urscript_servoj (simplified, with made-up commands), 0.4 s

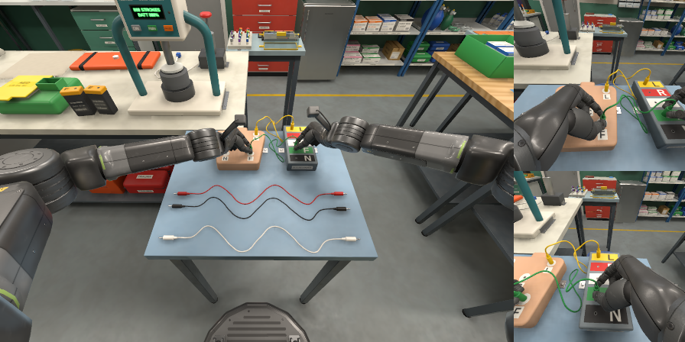R joints 83 42 -102 89 -133 34 -79, 608 -136 66, 14 55 -83, 96 -27 -1, 0, tips 12 37 123, 16 56 125, 7 45 62, -10 43 56, -22 42 50. L joints 75 31 -93 92 31 -44 113, 591 25 67, 18 -59 -78, -97 -26 -2, 0, tips 13 -37 123, 16 -56 125, 7 -45 63, -10 -42 56, -22 -42 51. Torso joints 349. Base. Head 0 49. Camera 78 -1 557, 65 0 -76, 0 -100 0
right: servoj([1.4463, 0.7335, -1.7759, 1.5550, -2.3257, 0.5938, -1.3860])
right: rq_move(255)
right: set_thumb([0.012, 0.037, 0.123])
right: set_index([0.016, 0.056, 0.125])
right: set_middle([0.007, 0.045, 0.062])
right: set_ring([-0.010, 0.043, 0.056])
right: set_little([-0.022, 0.042, 0.050])
left: servoj([1.3035, 0.5491, -1.6189, 1.5982, 0.5397, -0.7602, 1.9741])
left: rq_move(255)
left: set_thumb([0.013, -0.037, 0.123])
left: set_index([0.016, -0.056, 0.125])
left: set_middle([0.007, -0.045, 0.063])
left: set_ring([-0.010, -0.042, 0.056])
left: set_little([-0.022, -0.042, 0.051])
set_torso([0.349])
set_base([0.000, 0.000, 0.0000])
set_head([-0.0005, 0.8568])

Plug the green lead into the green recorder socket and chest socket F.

right: servoj([1.4477, 0.7366, -1.7748, 1.5602, -2.3269, 0.5965, -1.3846])
right: set_thumb([0.022, 0.072, 0.105])
right: set_index([0.023, 0.024, 0.106])
right: set_ring([-0.010, 0.042, 0.056])
right: set_little([-0.021, 0.042, 0.050])
left: servoj([1.3054, 0.5520, -1.6172, 1.6025, 0.5381, -0.7620, 1.9749])
left: rq_move(254)
left: set_thumb([0.021, -0.070, 0.106])
left: set_index([0.023, -0.025, 0.106])
left: set_ring([-0.011, -0.042, 0.056])
left: set_little([-0.021, -0.041, 0.051])
set_head([-0.0022, 0.8550])
